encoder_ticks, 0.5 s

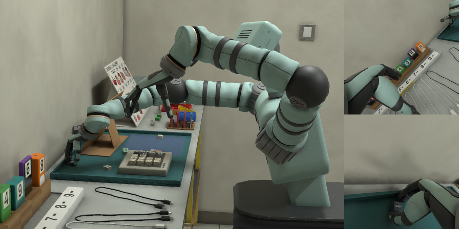R joints 108 32 -102 49 -129 75 -98, 764 -155 25, 15 14 -98, 66 -75 0, 34, tips 13 16 104, 17 62 105, 3 63 105. L joints 53 130 -9 115 140 -81 54, 439 350 316, 0 0 -100, -100 0 0, 81, tips 13 10 103, 18 -89 104, 3 -90 105. Torso joints 136. Base. Camera 278 1694 616, 8 -97 -22, -100 -9 3
3273,2409,891,2601,583,2901,936,34,13,16,104,17,62,105,3,63,105,2646,3524,1950,3354,3646,1126,2665,81,13,10,103,18,-89,104,3,-90,105,136,0,0,2048

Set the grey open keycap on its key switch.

3272,2409,891,2603,582,2901,939,21,12,23,104,17,54,105,3,53,105,2645,3524,1949,3354,3646,1126,2665,81,13,10,103,18,-89,104,3,-90,105,136,0,0,2048
